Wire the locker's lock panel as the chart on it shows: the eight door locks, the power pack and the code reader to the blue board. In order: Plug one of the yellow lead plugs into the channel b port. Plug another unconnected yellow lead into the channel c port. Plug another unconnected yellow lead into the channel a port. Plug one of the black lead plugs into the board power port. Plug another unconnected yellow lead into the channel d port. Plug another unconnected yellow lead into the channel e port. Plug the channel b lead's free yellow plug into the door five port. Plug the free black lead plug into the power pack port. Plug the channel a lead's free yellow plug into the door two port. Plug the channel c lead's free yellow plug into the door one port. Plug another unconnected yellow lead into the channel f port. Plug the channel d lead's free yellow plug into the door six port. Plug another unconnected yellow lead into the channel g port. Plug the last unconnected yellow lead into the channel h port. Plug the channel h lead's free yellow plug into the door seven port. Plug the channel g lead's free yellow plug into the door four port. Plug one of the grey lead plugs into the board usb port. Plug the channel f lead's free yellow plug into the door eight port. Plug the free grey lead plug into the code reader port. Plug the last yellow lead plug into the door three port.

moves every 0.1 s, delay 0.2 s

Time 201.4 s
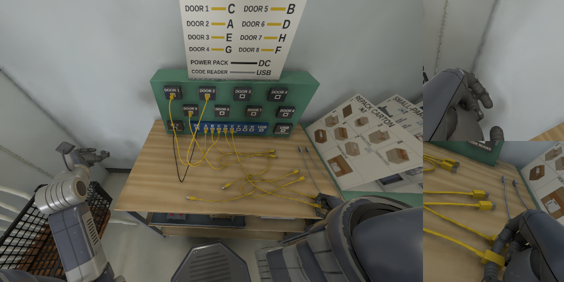C549 R606656298477593530525476594002t518533607i518557608m507544567r491540559l479539554e541635248 L389606332518553583597503477014t517474607i517432608m507456574r490460566l479461559e429634229 E491548

R475489525500467500500m500500497
R472492528500463500500t501511493i501490494m500501498r499501498l500501499
R470493528500462501500t501514492i502487493l500501499
R469493528501462501500t501516490i502486491r499501499
R469494529501463500500t502518489i504484490r500502499l500501499
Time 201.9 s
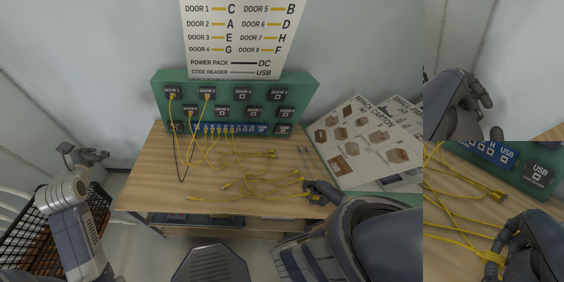C549 R591651311464593510465476591002t518533607i518557608m507545563r490541556l479541551e558634252 L389606332518553583597503477014t517474607i517432608m507456574r490460566l479461559e429634229 E491548

R468496530500463500500t502520487i504482488
R467499530500464500500t503522485i504480486e531485525
R466502530500465500500e529482527
R465505531501466500500e527478534
R464506532501466501500e525472541
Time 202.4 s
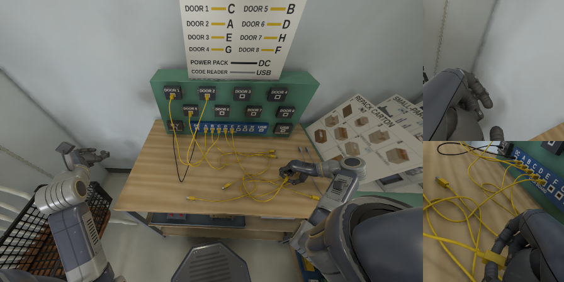C549 R575650326465593486417477551002t518534607i518557608m507545563r490543555l478542550e575626265 L389607332518553583597503477014t517474607i517432608m507456574r490460566l479461559e430634229 E491548

R465507530500467501500e517467549
R467508528501469500500
R472510524501475500500
R479512517501481500500
R488514509501489500500
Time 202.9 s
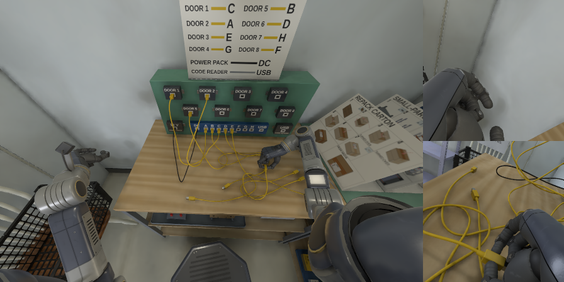C549 R557654342480593468403476492002t518534607i518557608m507545563r490543555l478542550e579609292 L389606331518553583597503478014t517474607i517432608m507456574r490460566l479461559e429634229 E491548

R495514503501496500500
R499511499
R500507499t501515490i503486491
R500503499t500506497i501495497
Rt500499500i500501500
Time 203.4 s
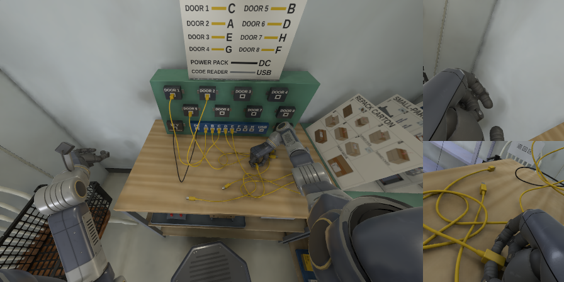C549 R553661346484593466405476479002t519534607i518557608m507545563r490543555l478542550e575605300 L390606331518552583597503477014t517474607i517432608m507456574r490460566l479461559e430634229 E491548

R500499499t500497500i500502500
Rt500496500i499503500
Rt500495502i499504500
Rt499492501i499509500m500499505r500498504l501498502
Rm500499506r500499503l500498505
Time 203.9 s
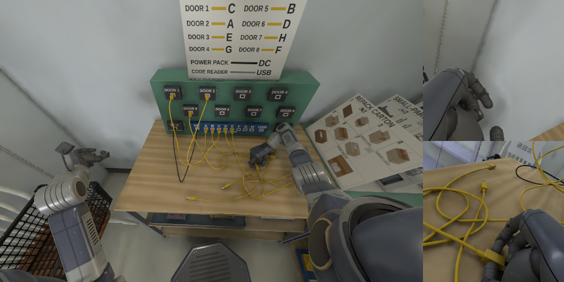C549 R553661346484593466405476479008t519530607i518561608m507545563r490543555l478542550e575605300 L390606331518553583597503477014t517474607i517432608m507456574r490460566l479461559e430634229 E491548

Rt498494500m500500506r500498507l500499504
Rt498496499m499500506r500499504l500499506
R500498499m499499505
R500493498t498498499m500499504r500500502l501499504
R500487498499505500500t500504500i500497500m500500502r500500504
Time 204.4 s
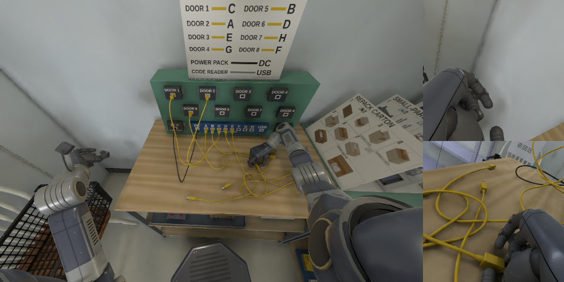C549 R553661346484593466405476479017t518524607i517568608m506544571r490541562l478539557e575605300 L390606331518552583597503477014t517474607i517432608m507456574r490460566l479461559e430634229 E491548

R500481498499513499500
R500479498499523498500
R500481497498533498500t500500499i500498499
R501485496498540498500t500504498i501494497m500500498r500500498l500501498e501532453
R500489497497544498500t500499500i500499499m500500501r500499500l500501500
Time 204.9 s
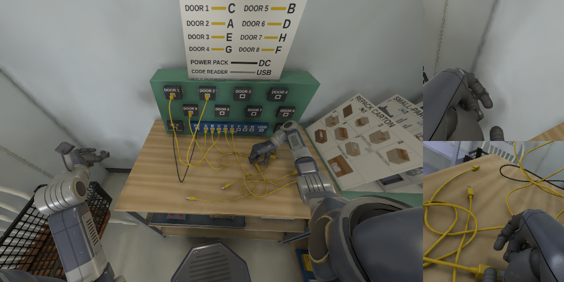C549 R553652345476593471403479512013t517527606i517566608m506543574r490541566l479539560e578615286 L390606331518553583597503477014t517474607i517432608m507456574r490460566l479461559e430634229 E491548

R499493497496546498500t501504499i501496498m500500499r500500499l500501499
R499495497496546499500t500500501i499503501m500500501r500500501l500500501
R499496496496546499500t500500501
R498498496496546500500
R498499497496545501500
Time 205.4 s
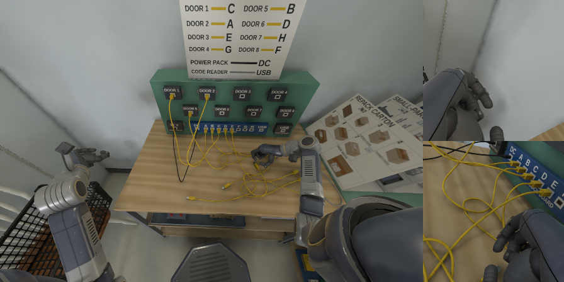C549 R552648345463593490440485578009t517529606i518563607m506543573r490540565l479539559e565631260 L389606331518553583597503477014t517474607i517432608m507456574r490460566l479461559e430634229 E491548

R498500497496545501500
R498501497496546502500
R497502496496546502500
R497503496497544502500
R497503497498541503500e484497482
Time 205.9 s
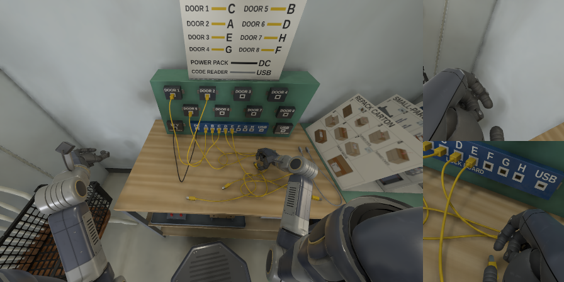C549 R552649345464592516524492597011t517528606i517565607m506543574r490540566l478539559e542635242 L390606332518553583597503478014t517474607i517432608m507456574r490460566l479461559e430634229 E491548

R496504498498539503500
R496504499499538503500
R496504499499535503500
R498502499499526502500
R500501499500516501500
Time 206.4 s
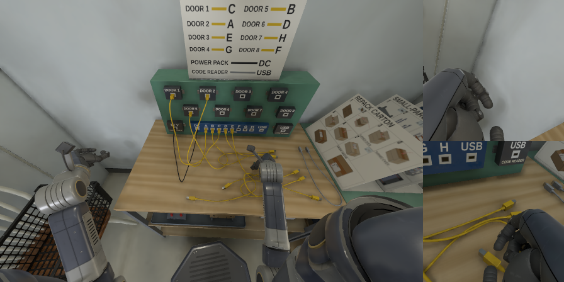C549 R551650344480591538588499548011t517528606i517565607m506543574r490540566l478539559e541634239 L390607332518552583597503477014t517474607i517432608m507456574r490460566l479461559e430634229 E491548

R500501499500507500500
R500501499499502500500
hold
hold
hold
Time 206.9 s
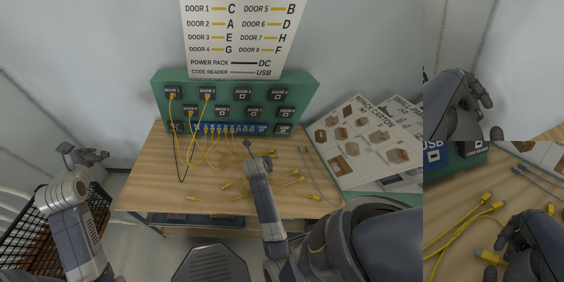C549 R551651344486591540594500534011t517528606i517565607m506543574r490540566l478539559e546635242 L390606332518552583597503477014t517474607i517432608m507456574r490460566l479461559e430634229 E491548

hold
R501500499
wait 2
R503503500
R507506501501500499500
R510511501
R510514501501500499500
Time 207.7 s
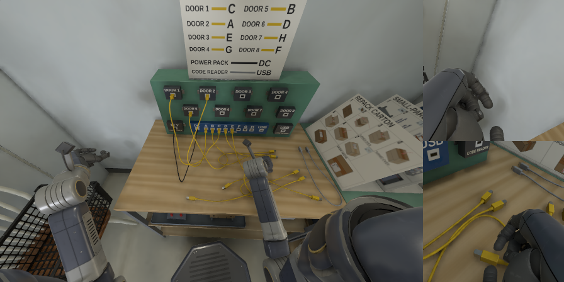C549 R552653345486591540594499535011t517528606i517565607m506543574r490540566l478539559e545635242 L390607332518553583597503477014t517474607i517432608m507456574r490460566l479461559e430634229 E491548

R507516501
R504515500
R502511499
R500506499t500504500i500496501
R500503499t500505500
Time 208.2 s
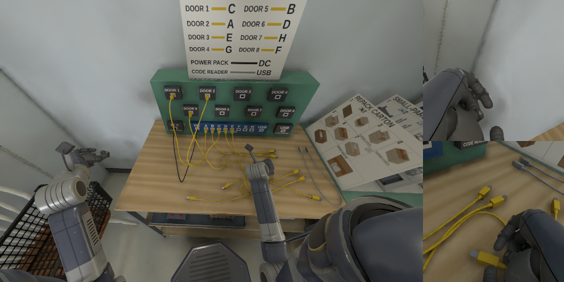C549 R555660345487590540594498535011t517528606i517565607m506543574r490540566l478539559e541634238 L390607332518553583597503477014t517474607i517432608m507456574r490460566l479461559e430634229 E491548

R500502499i500495500
Ri501494500
Rt500502500i501494500
Ri501494500
Rt501502498i501496497
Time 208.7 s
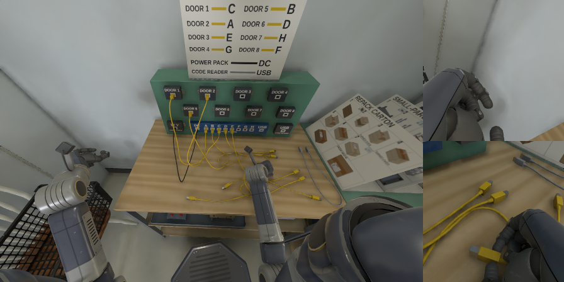C549 R555662345487590541594498535003t517533607i518559609m506543574r490540566l478539559e541634238 L390607332518552583597503477014t517474607i517432608m507456574r490460566l479461559e430634229 E491548

Rt502510493i502489492m500500498r500500498l501500498
Rt503518488i504483487m500500497r500500497
Rt502520488i504482487m500500497l501500497
Rt502522487i505479486m500500497r500500497
R501498500m500500497r500500497l500500498
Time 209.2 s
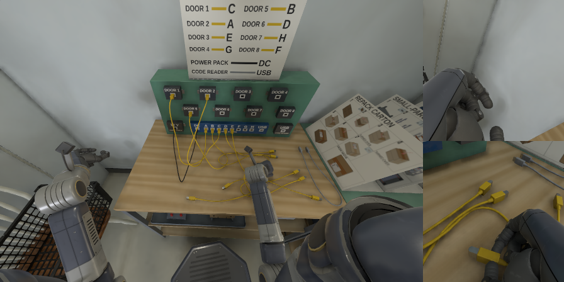C549 R555662345487590541594498535002t518534606i518557608m506543572r490540564l479539558e541634238 L390607332518552583597503477014t517474607i517432608m507456574r490460566l479461559e430634229 E491548

R501495499m500500497l500500498
R500491499i505479485m500500497r500500497l500500498
R499485501500500502500
R498480504499501506500m500500497r500501497l500501498
R496479508499503513500
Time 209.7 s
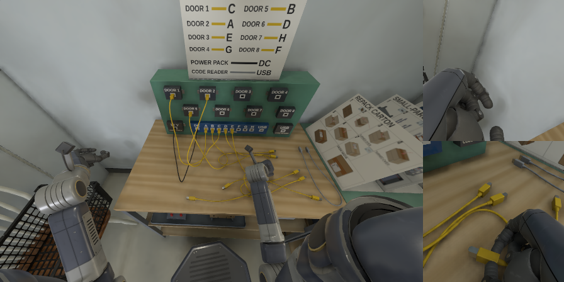C549 R555658346486590541594499534001t518534607i518557609m506543567r491540559l479539554e543634240 L390607332518552583597503477014t517474607i517432608m507456574r490460566l479461559e430634229 E491548

R493481513498504519500
R490485518497505525500m500501498r499501498l500501498e538495539
R488489521496506530500
R488491522496507533500
R486492523496507534500m500501499r500502499
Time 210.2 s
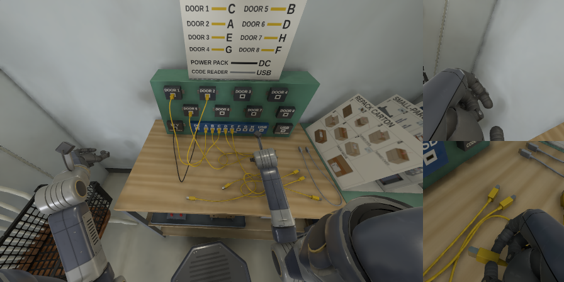C549 R550649353460583540591531527002t518534607i518557609m506544564r490541557l478541552e559633257 L390607332518552583597503477014t517474607i517432608m507456574r490460566l479461559e430634229 E491548

R486492522496507534500
R485492522496507534500
R485493523497507535500
R485494523497507534500
R486496523497507531500t502523485i505478484l500501500e503495513
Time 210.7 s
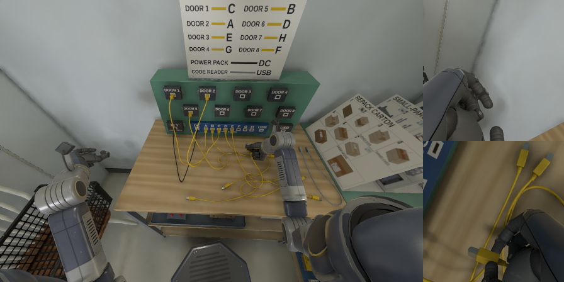C549 R540643366422547542556582512002t518534607i518557609m506545563r490543556l478541551e565629269 L390606331518552583597503477014t517474607i517432608m507456574r490460566l479461559e430634229 E491548

R487498523497507528500
R491501522497505522500
R494504519498504515500
R497505514500503508500
R499504508500501503500
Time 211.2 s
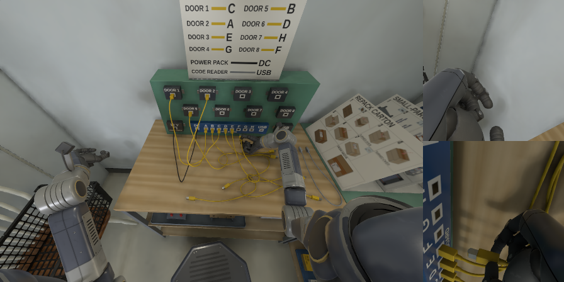C549 R533640379414507550509600503002t517534607i519557609m506545562r490543555l478542551e565626277 L390606331518553583597503477014t517474607i517432608m507456574r490460566l479461559e430634229 E491548

R500502504
hold
hold
hold
R501499501498501500500
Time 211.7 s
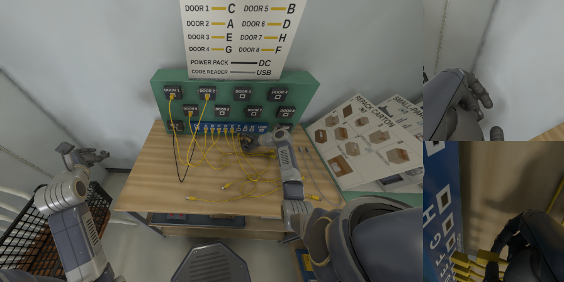C549 R532642383414502551504600503002t517534607i519557609m506545562r490543556l478542551e565625278 L390606331518552583597503477014t517474607i517432608m507456574r490460566l479461559e430634229 E491548

R501499503495501501500
R501499506492501501500
R501499509492501501500
R500499511495501501500
R500499510
R500499509499500500500
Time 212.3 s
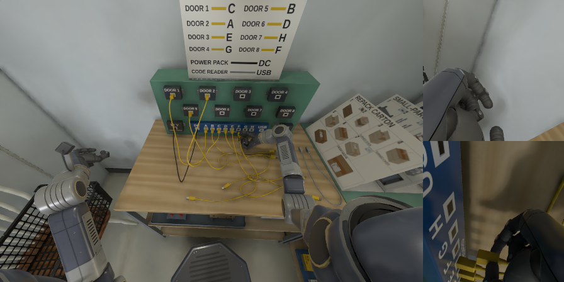C549 R533642387415507552502600491002t517534607i519557609m506545562r490543556l478542551e566621285 L390606331518553583597503477014t517474607i517432608m507456574r490460566l479461559e430634229 E491548

R500499507
R501499505
R501499504
hold
hold
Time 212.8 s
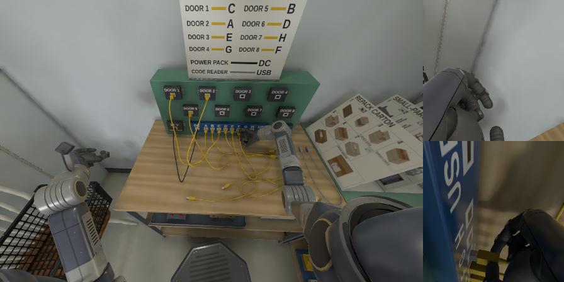C549 R533642391415507552502599490002t516534607i518557609m506545562r490543556l478542551e567618289 L390606331518552583597503477014t517474607i517432608m507456574r490460566l479461559e430634229 E491548

hold
hold
R501498503
R501497505
R501496507
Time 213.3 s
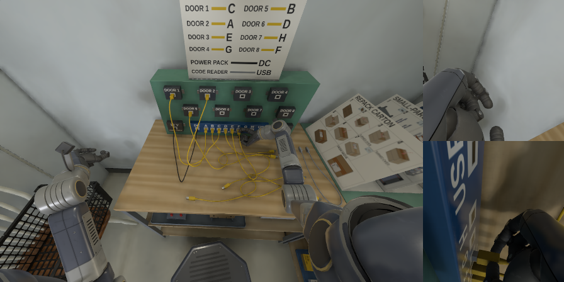C549 R533642392415507552502599490002t516534607i518557609m506545562r490543556l478542551e567618290 L390606332518552583597503477014t517474607i517432608m507456574r490460566l479461559e430634229 E491548

R501496509
R502496509
R502496509i505476482
R502496509
R502496509
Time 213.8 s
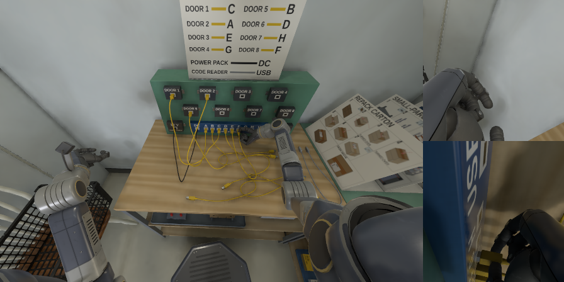C548 R533642394415508552502599489001t513535606i518558610m506545562r490543556l478542551e567616293 L389606332518552583597503477014t517474607i517432608m507456574r490460566l479461559e430634230 E491548

R501496507
R501496505
R501497503
R500498501
R500498500
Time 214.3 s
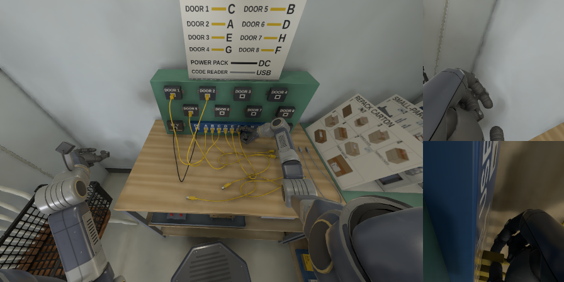C549 R533642395415508552502599489001t513535606i519558610m506545562r490543556l478542551e567616293 L389606332518552583597503477014t517474607i517432608m507456574r490460566l479461559e430634230 E491548

hold
hold
Rt507521487
R500498500t506515491i503483487m500499503r500499502l500499501
Rt505503498i500498494m500498507r500498506l501498505
Rt504493501i499509497m500499507r500499506l501498505
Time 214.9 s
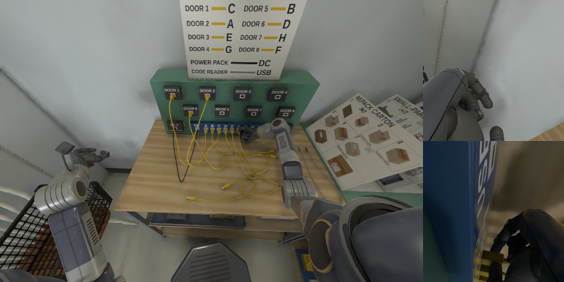C549 R533642394415507552502599489001t513535606i519558610m506545563r490543556l478542551e567616292 L390606331518553583597503477014t517474607i517432608m507456574r490460566l479461559e430634229 E491548

Rt503490502i498510498m500499508r500498508
Rt502490502i498510500m500500503l500499502
Rt501495500i499504500m500500504l500499503
Rt500499499l500499504
R500499498i500499500l501500504
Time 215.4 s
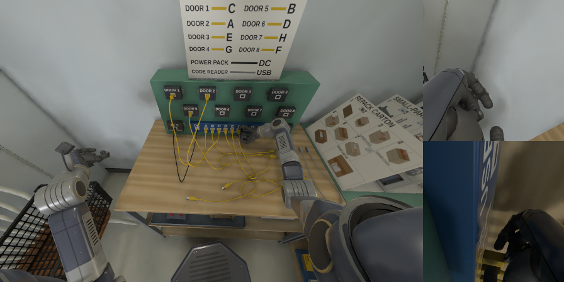C549 R533642394415507552502599490015t517526607i517569607m506543572r490540565l478539556e567616292 L390606331518553583597503477014t517474607i517432608m507456574r490460566l479461559e430634229 E491548

Rl501500504
R500499498l501500501
hold
hold
Rl500500499
R501499496
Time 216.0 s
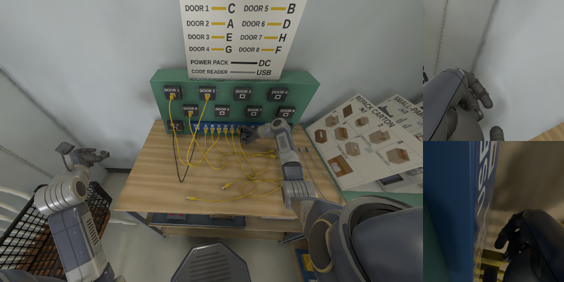C549 R533641394415507552502599490015t517526606i517568607m506543574r490540566l479539561e567616292 L390606331518553583597503477014t517474607i517432608m507456574r490460566l479461559e430634229 E491548

R504499492
R508498485501500497500
R510496477501499493500e507509483
R508494468501497486500t500502500i500498500l500500499
R503493460501495477500t501508498i501492498m500500498r500500498l500500498
R497493453503491469500t500503499i500497499m500500499r499500500l500500499
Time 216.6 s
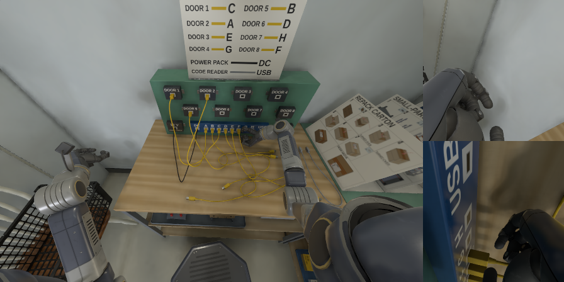C549 R537641384416517551514599491015t517526606i517568607m506543574r490540566l479539560e569621283 L390606331518553583597503477014t517474607i517432608m507456574r490460566l479461559e430634229 E491548

R491492449505486463500t501509497i501492497m500500498r500500498l500501498
R486492446507480462500t500497502i500502502m500500501r500500501l500500501e499510478
R484493444510474465500t500497502e497511474
R485496444512468470500m500500502r500500502e492513466
R485498447513463474500
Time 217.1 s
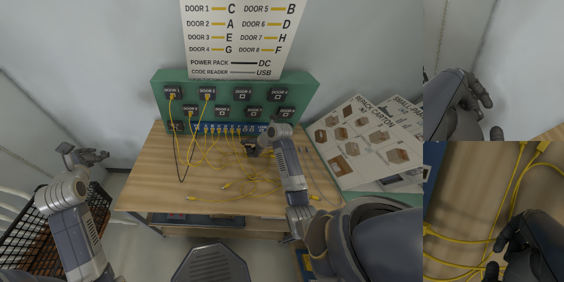C549 R534639358428560535567574511006t518532605i518562607m506543573r490540565l479539559e568628269 L390607331518553583597503477014t517474607i517432608m507456574r490460566l479461559e430634229 E491548

R486500455513462480500
R488502464512464486500
R490502471511467489500
R491501475512467492500
R492502477512466494500e448494468
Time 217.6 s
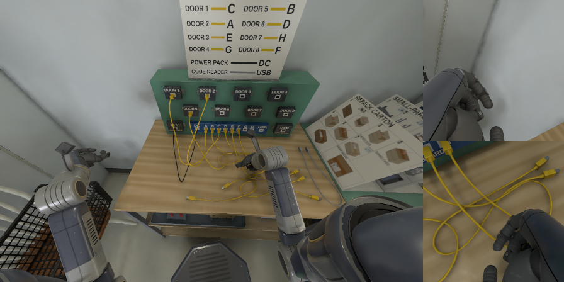C549 R527639332443582508557533575010t517529606i518565608m506543574r490540566l478539560e548635244 L389606332518552583597503477014t517474607i517432608m507456574r490460566l479461559e430634229 E491548

R492504478512465495500e472493476
R492506477513461497500e485496486
R493507478514457499500e494499497
R492509482513457501500e505502506
R491512487511461502500
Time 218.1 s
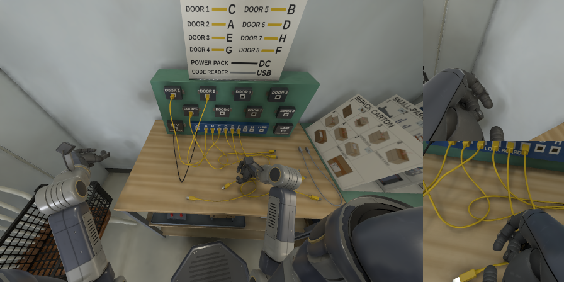C549 R522642320449586492502511599011t517529606i518565608m506543574r490540566l478539560e531632234 L390607332518552583597503477014t517474607i517432608m507456574r490460566l479461559e430634229 E491548

R492515492508470502500
R494516497505480502500
R495514500502489502500
R496510502501496501500
R498505501
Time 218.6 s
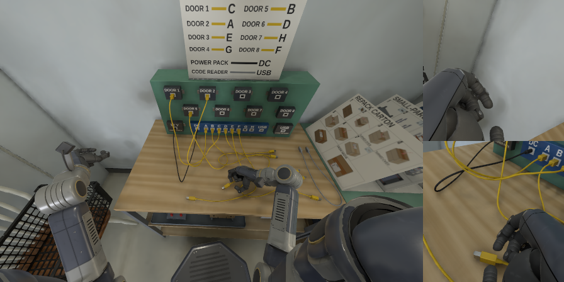C549 R518649315455586477448495585011t517529606i518565608m506543574r490540566l478539560e537634238 L390607332518553583597503477014t517474607i517432608m507456574r490460566l479461559e430634229 E491548

hold
R501500499
hold
R500500500
R498503503500500499500
R497506506500500498500
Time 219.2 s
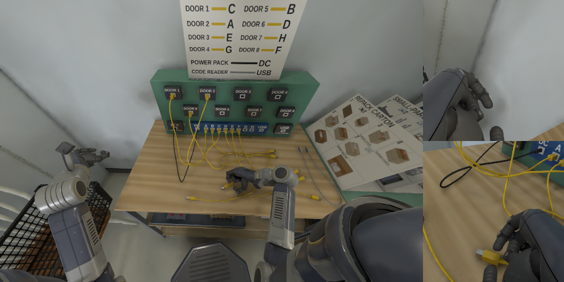C549 R517651316455586477446494584011t517529606i518565608m506543574r490540566l478539560e537634237 L390607332518552583597503477014t517474607i517432608m507456574r490460566l479461559e430634229 E491548

R495511508500500498500
R494514509500501498500
R496516507500501498500
R499515503
R500511500
